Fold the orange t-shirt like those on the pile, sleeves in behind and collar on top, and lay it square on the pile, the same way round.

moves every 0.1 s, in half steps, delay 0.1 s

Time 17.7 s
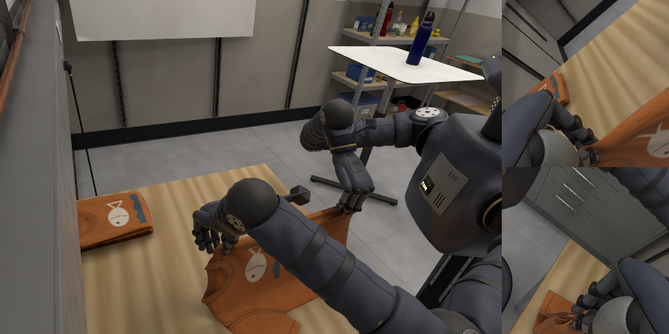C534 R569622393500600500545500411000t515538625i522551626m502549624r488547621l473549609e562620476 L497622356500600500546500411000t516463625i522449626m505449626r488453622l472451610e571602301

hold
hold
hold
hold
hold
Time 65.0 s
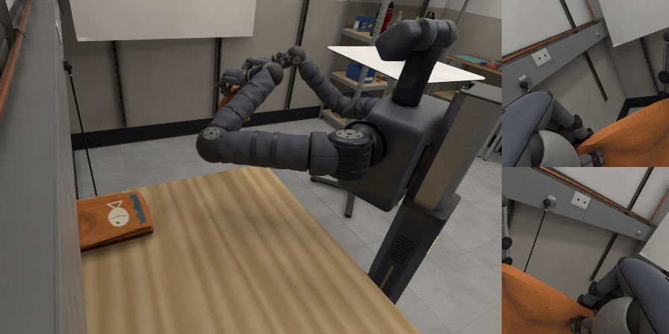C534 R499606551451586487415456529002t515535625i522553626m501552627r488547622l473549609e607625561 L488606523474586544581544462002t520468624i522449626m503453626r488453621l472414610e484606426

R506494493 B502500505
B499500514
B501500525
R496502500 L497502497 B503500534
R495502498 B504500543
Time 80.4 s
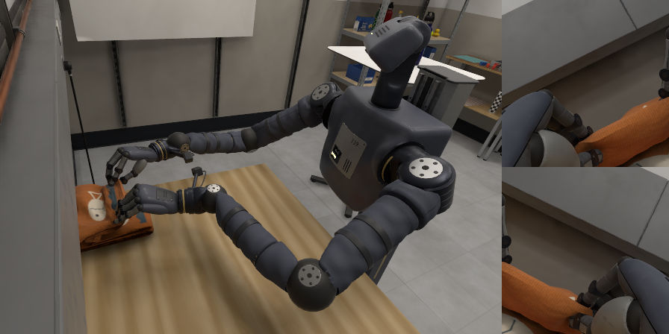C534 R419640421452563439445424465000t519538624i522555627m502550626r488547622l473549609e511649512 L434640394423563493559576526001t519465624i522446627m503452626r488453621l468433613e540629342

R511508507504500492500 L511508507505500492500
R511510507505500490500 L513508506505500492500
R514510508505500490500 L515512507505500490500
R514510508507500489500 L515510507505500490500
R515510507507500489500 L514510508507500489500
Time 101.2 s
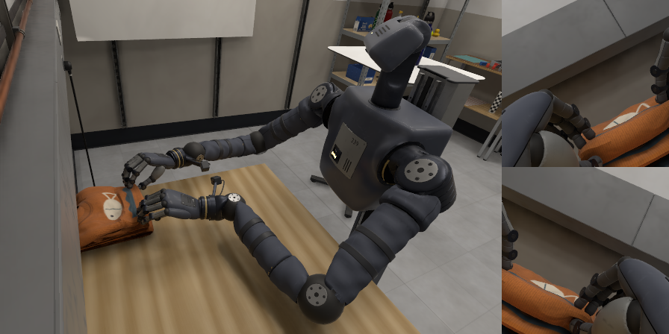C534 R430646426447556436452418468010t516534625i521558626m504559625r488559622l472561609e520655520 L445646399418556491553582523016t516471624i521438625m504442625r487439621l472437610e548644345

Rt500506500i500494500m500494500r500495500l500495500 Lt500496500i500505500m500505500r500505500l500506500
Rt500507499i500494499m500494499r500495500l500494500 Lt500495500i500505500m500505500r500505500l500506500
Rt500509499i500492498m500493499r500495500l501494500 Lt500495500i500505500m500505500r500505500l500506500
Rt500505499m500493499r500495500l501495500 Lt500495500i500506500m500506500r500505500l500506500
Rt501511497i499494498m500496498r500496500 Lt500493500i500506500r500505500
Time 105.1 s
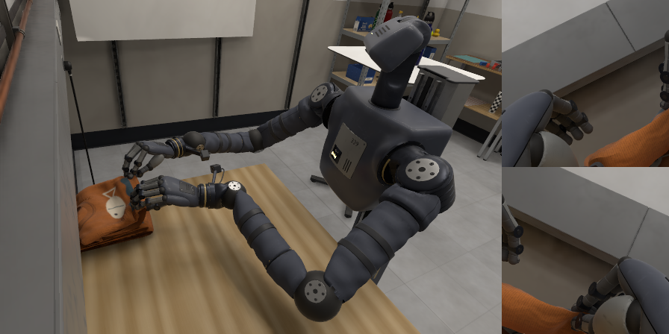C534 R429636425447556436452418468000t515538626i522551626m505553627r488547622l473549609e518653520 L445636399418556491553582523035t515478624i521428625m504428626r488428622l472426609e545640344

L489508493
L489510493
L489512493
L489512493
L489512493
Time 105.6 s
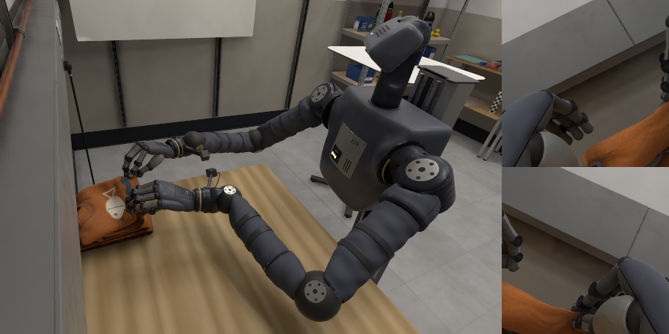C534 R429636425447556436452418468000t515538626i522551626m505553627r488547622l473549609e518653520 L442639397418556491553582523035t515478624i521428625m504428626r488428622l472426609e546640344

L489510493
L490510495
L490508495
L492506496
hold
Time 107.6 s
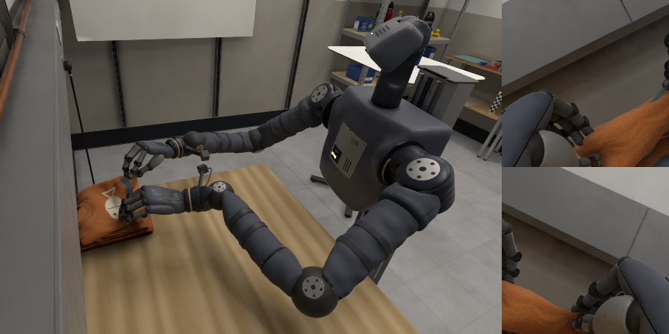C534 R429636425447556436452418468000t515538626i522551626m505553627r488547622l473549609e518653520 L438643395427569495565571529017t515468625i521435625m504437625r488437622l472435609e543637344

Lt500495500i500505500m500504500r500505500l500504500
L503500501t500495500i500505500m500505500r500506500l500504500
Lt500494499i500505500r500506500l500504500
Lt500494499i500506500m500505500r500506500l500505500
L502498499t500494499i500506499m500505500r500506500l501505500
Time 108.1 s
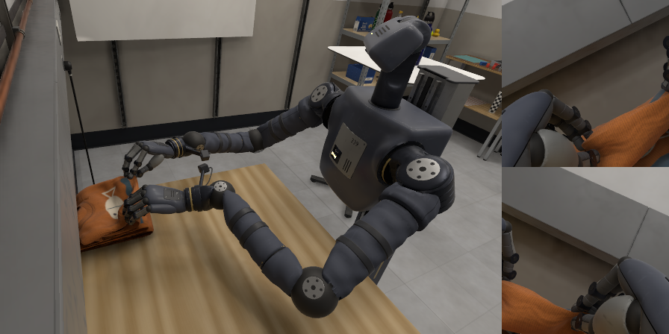C534 R429636425447556436452418468000t515538626i522551626m505553627r488547622l473549609e518653520 L439642396427568495565571529005t515463625i521441626m504444625r488446622l472442609e543637344

Lt500494500i500508499m500505500r500506500l501505500
Lt500495500i500508499m500505500l500505500
Lt500497499i500508499m500506500l500504500
Lt501486495i499509497m500504498
L501500502t503467486i498518492m501509495
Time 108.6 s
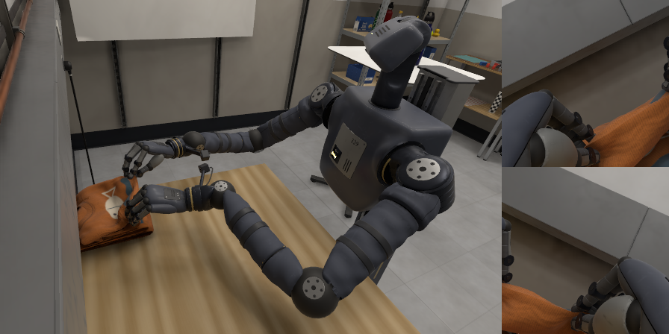C534 R429636425447556436452418468000t515538626i522551626m505553627r488547622l473549609e518653520 L439642396427568495565571529001t515463626i522445627m504449627r488453622l472450609e544637344

Lt506451474i497524487m502512492
Lt508449470i496526486m502513492
Lt509451472m503514492
hold
Li496529485
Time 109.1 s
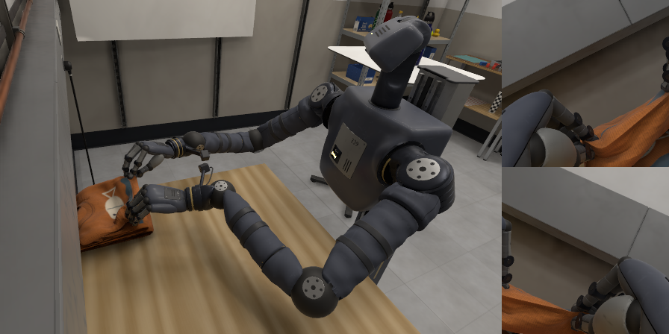C534 R429636425447556436452418468000t515538626i522551626m505553627r488547622l473549609e518653520 L439642396427568495565571529000t511456624i522446627m501449626r488453622l472451609e543637344

Lm503516491
R497496499501500497500 L502492499
R492490496505500492500 L507476502500500504500t510454472m503517491
R487488494508500486500 L510462503498500507500
R485486493510500486500 L512460504496500506500
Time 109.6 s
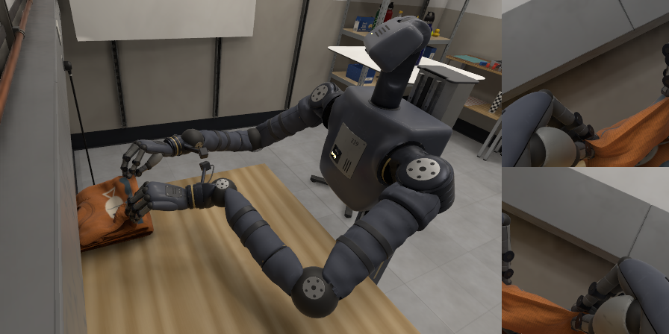C534 R428635425450559437449421466000t515538626i522551626m505553627r488547622l473549609e516652519 L440639396426567495563572529000t511455625i523445627m502448627r488453622l472451609e543637344

R483480494508500486500 L504458500e491480493
R483466494508500486500 L494458496502500495500i495531485e485470495
R482456492508500486500 L484454491507500489500e482464496
R481452490508500486500 L481452488509500484500m504515491
R481450488509500484500 L481450488509500484500i495532484
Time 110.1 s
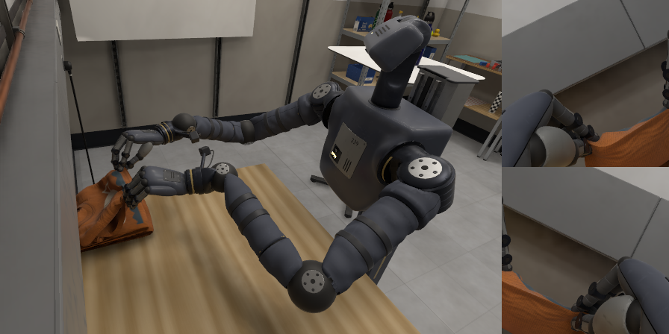C534 R424628423458570442439431461000t515538626i522551626m505553627r488547622l473549609e508643517 L439628395428570496566569530000t511451623i523444627m502450626r488453622l472451609e541631343

R481446490511502483500 L483446489509500484500
R485444493509500484500 L486444490509500484500
R489446493509500484500 L488444492509500484500
R489446493509500484500 L490448495509500484500e479452506
R492448495508500486500 L492450496508500486500
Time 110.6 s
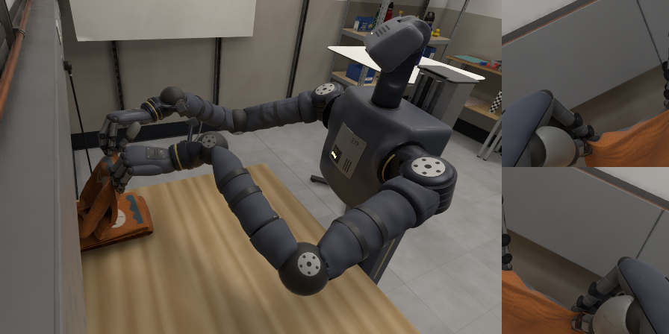C534 R420614421469580448429445456000t515538626i522551626m505553627r488547622l473549609e498630511 L435614393440580502575556535000t511451623i523444627m502450626r488453622l472451609e535621344

R493452498508500488500 L494452496506500487500
R495458498507500489500 L496456495506500487500
R497462499507500489500 L497462499507500489500
R500470500505500490500 L500468500505500492500
R503476501504500492500 L500476500504500492500
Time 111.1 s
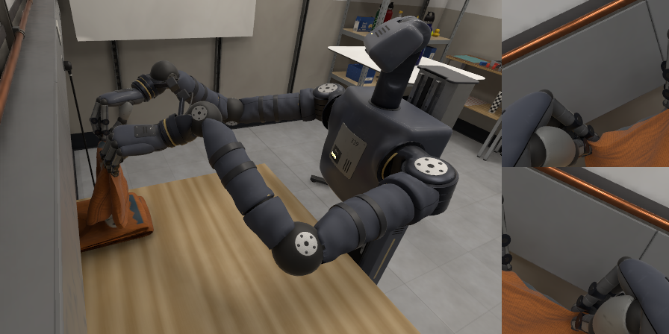C534 R419603420479586453424456453000t515538626i522551626m505553627r488547622l473549609e493618505 L434603393450586507581544538000t511451623i523444627m502450626r488453622l472451609e530610347

R503486501504502494500 L503484501504500494500
R525492514 L525492514
R562496535 L564498534e507504489
R590498552 L591500549
R601498558 L602498556
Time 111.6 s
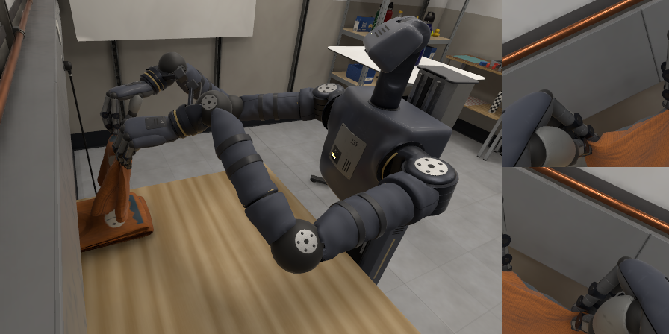C534 R428600425481588456422459452000t515538626i522551626m505553627r488547622l473549609e493616508 L443600397452587510583541539000t511451623i523444627m502450626r488453622l472451609e530608347

R579500545 L580500543
R539502519 L537500520
R510502503501498497500
hold
hold
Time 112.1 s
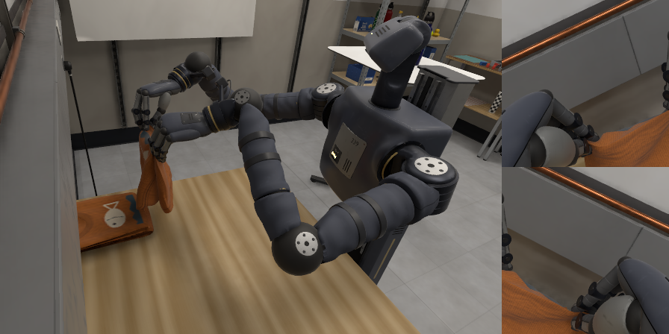C534 R441601432482588456422460452000t515538626i522551626m505553627r488547622l473549609e497620520 L455600404452587509582541539000t511451623i523444627m502450626r488454622l472451609e530610347

L503498501
hold
hold
hold
hold
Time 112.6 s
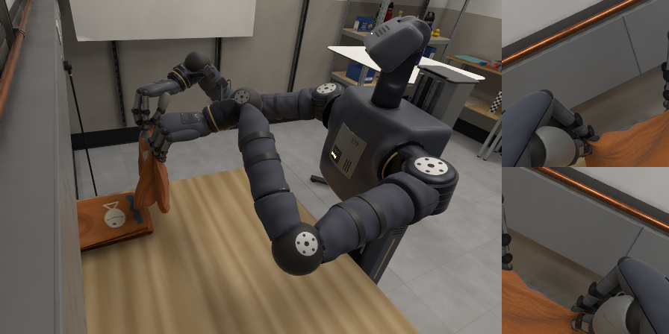C534 R441600432482588456422460452000t515538626i522551626m505553627r488547622l473549609e497620520 L456600404452587509583541539000t511451623i523444627m502450626r488454622l472451609e530610347

hold
hold
hold
hold
hold
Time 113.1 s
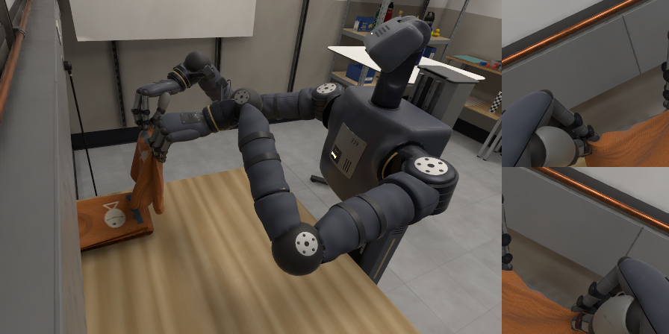C534 R441600432482588456422460452000t515538626i522551626m505553627r488547622l473549609e497620520 L456600404452587509583541539000t511451623i523444627m502450626r488454622l472451609e530610347

hold
hold
hold
hold
hold
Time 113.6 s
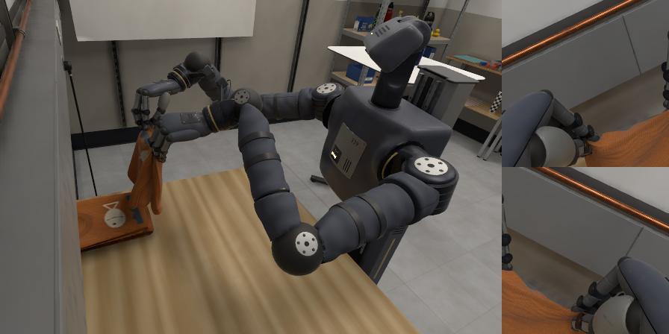C534 R441600432482588456422460452000t515538626i522551626m505553627r488547622l473549609e497620520 L456600404452587509583541539000t511451623i523444627m502450626r488454622l472451609e530610347

hold
hold
hold
hold
hold
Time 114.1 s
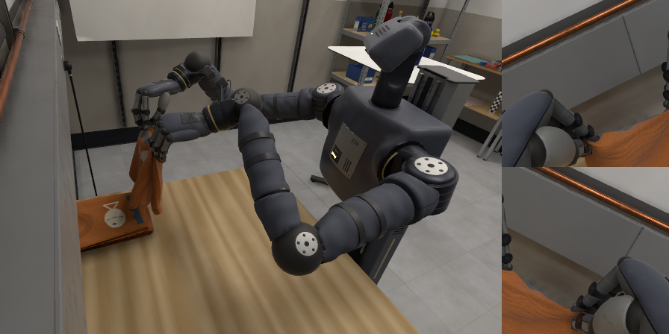C534 R441600432482588456422460452000t515538626i522551626m505553627r488547622l473549609e497620520 L456600404452587509583541539000t511451623i523444627m502450626r488454622l472451609e530610347

hold
hold
hold
hold
hold
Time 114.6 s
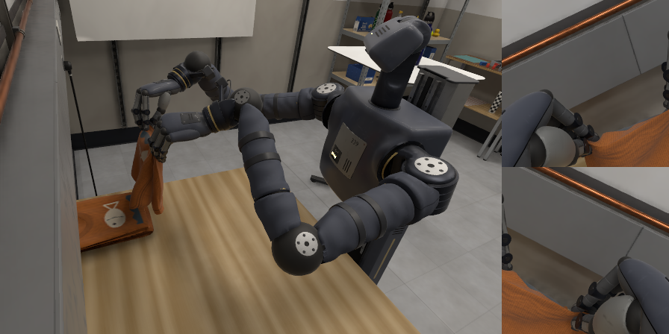C534 R441600432482588456422460452000t515538626i522551626m505553627r488547622l473549609e497620520 L456600404452587509583541539000t511451623i523444627m502450626r488454622l472451609e530610347

hold
hold
hold
hold
hold
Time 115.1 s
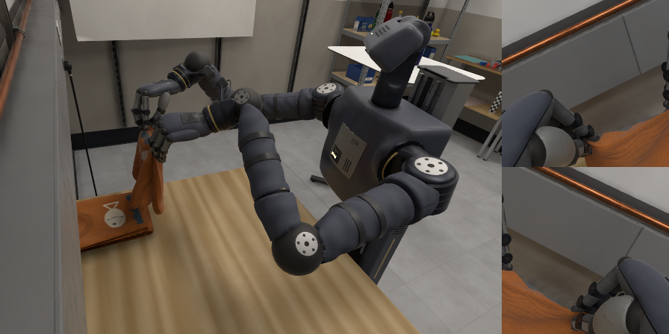C534 R441600432482588456422460452000t515538626i522551626m505553627r488547622l473549609e497620520 L456600404452587509583541539000t511451623i523444627m502450626r488454622l472451609e530610347

hold
hold
hold
hold
R501500502492500514500 L503502501492500514500
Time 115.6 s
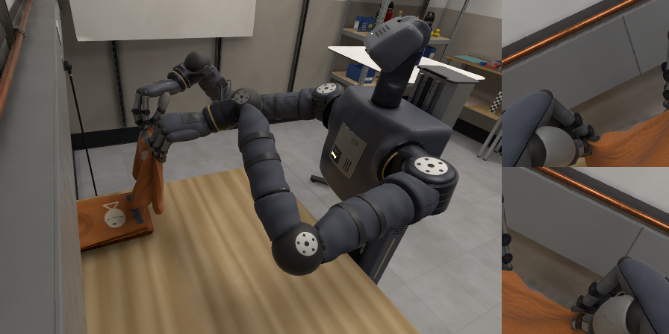C534 R441600432482588456422460452000t515538626i522551626m505553627r488547622l473549609e497620520 L456600404452587509583541539000t511451623i523444627m502450626r488454622l472451609e530610347

R503502503485500527500 L505502502485500527500
R505502502480500533500 L505502502482500532500
R502502499480500533500 L501502502482500532500e514510480
R481504490482500532500 L481504488482500532500
R463504480484500532500 L464504477482500532500
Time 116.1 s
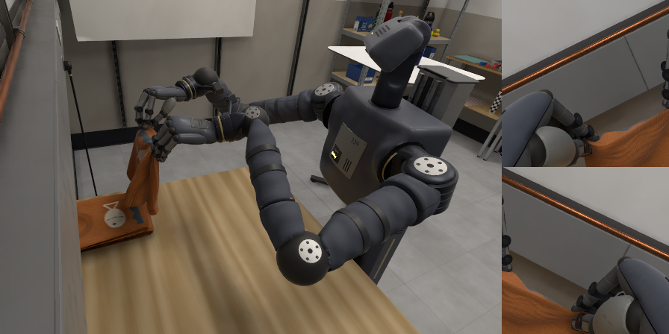C534 R440600432462574444435436459000t515538626i522551626m505553627r488547622l473549609e503629524 L455600404433574498570564532000t511451623i523444627m502450626r488454622l472451609e533613344

R470504481488500519500 L470504481488500519500
hold
hold
hold
hold
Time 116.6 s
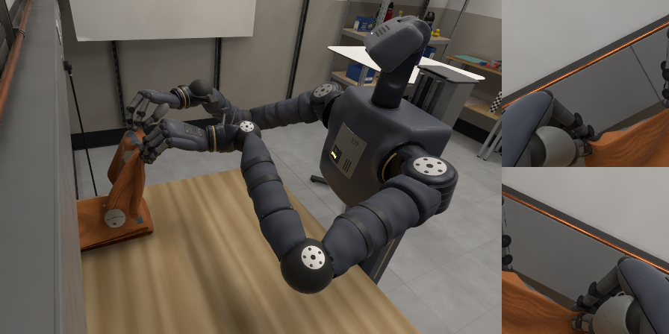C534 R435600429454565440443426464000t515538626i522551626m505553627r488547622l473549609e505635522 L450600401424565493561574527000t511451623i523444627m502450626r488454622l472451609e535615341

R497500499
L499500498
R501498502501500502500 L497500499
hold
L500500500
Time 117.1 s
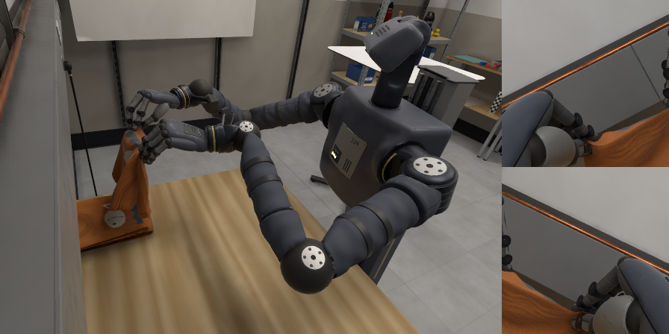C534 R435600429453565440444426464000t515538626i522551626m505553627r488547622l473549609e505635522 L449601401424565494561574527000t511451623i523444627m502450626r488454622l472451609e535615341

hold
hold
hold
hold
hold
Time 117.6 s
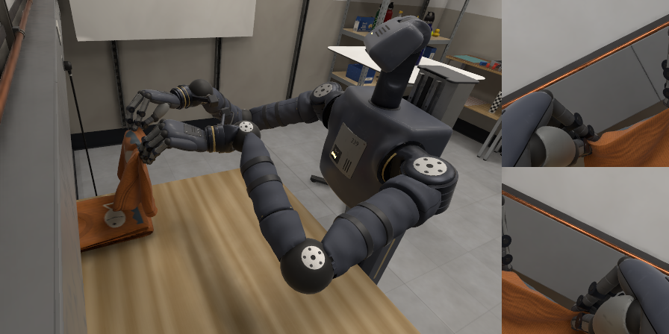C534 R435600429453565440444426464000t515538626i522551626m505553627r488547622l473549609e505635522 L449601401424565494562574527000t511451623i523444627m502450626r488454622l472451609e535615341

hold
hold
hold
hold
hold
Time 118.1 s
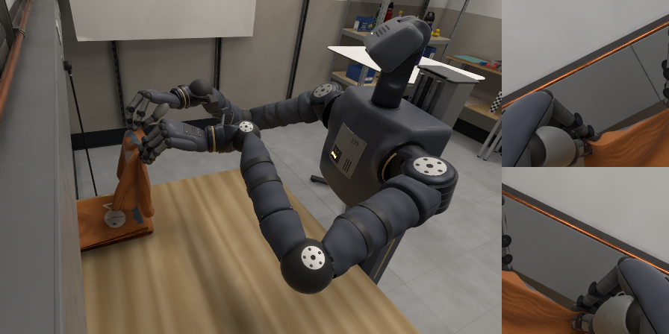C534 R435600429453565440444426464000t515538626i522551626m505553627r488547622l473549609e505635522 L449601401424565494562574527000t511451623i523444627m502450626r488454622l472451609e535615341

hold
hold
hold
hold
hold
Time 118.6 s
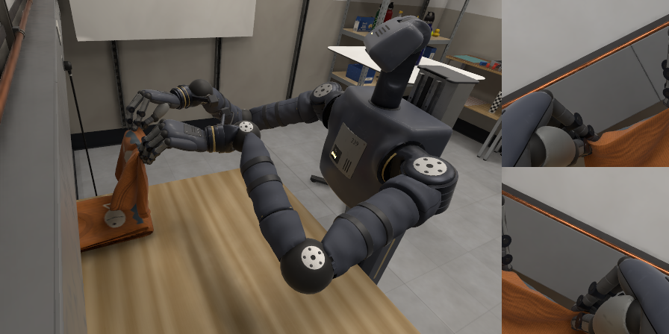C534 R435600429453565440444426464000t515538626i522551626m505553627r488547622l473549609e505635522 L449601401424565494562574527000t511451623i523444627m502450626r488454622l472451609e535615341

hold
hold
hold
hold
hold
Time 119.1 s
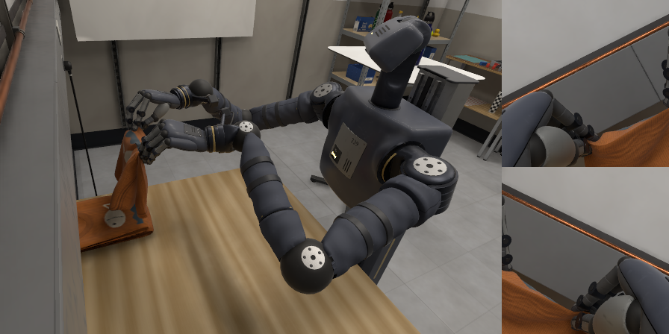C534 R435600429453565440444426464000t515538626i522551626m505553627r488547622l473549609e505635522 L449601401424565494562574527000t511451623i523444627m502450626r488454622l472451609e535615341

hold
hold
hold
hold
hold
